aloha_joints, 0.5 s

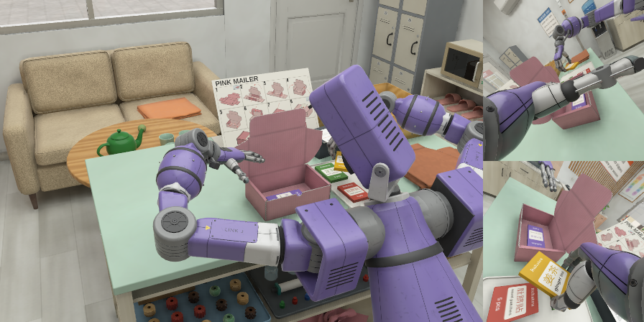R joints 141 58 -90 98 109 -65 -16, 558 -186 936, 1 0 -100, 57 82 0, 57, tips 15 10 125, 21 82 125, 4 81 125, -12 81 121. L joints 136 71 -82 101 129 -67 -42, 506 219 964, 8 -21 -97, -32 92 -23, 96, tips 122 -2 32, 27 -142 99, 4 -151 104, -17 -143 100. Torso joints 256. Base. Camera -591 642 1679, 81 -32 -48, -37 -93 -1
[2.375, 1.245, -1.434, 1.765, 2.243, -1.167, -0.733, 1.00, 0.122, -0.002, 0.032, 0.027, -0.142, 0.099, 0.004, -0.151, 0.104, -0.017, -0.143, 0.100, 2.465, 1.017, -1.575, 1.717, 1.898, -1.132, -0.279, 0.59, 0.015, 0.010, 0.125, 0.021, 0.082, 0.125, 0.004, 0.081, 0.125, -0.012, 0.081, 0.121, 0.256, 0.000, 0.000, 0.000]

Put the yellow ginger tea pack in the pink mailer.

[2.371, 1.246, -1.436, 1.766, 2.242, -1.165, -0.737, 1.00, 0.122, -0.001, 0.031, 0.027, -0.144, 0.096, 0.004, -0.151, 0.105, -0.017, -0.142, 0.100, 2.617, 0.737, -1.687, 2.004, 1.394, -1.191, 0.978, 0.44, 0.016, 0.024, 0.123, 0.021, 0.074, 0.125, 0.004, 0.077, 0.124, -0.012, 0.079, 0.121, 0.257, 0.000, 0.000, 0.000]
